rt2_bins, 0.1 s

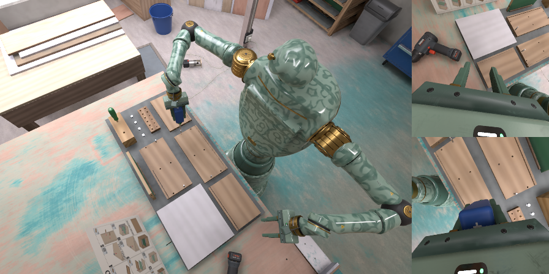R 377 -306 230, 12 33 -94, 94 -34 0, 42. L 407 323 246, 49 -41 -77, -64 -77 1, 45. Base. Camera 665 216 1183, -30 -33 -89, -78 62 4

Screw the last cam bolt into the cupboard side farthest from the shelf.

0 128 129 126 128 128 128 182 128 128 128 128 128 128 152 128 128 128
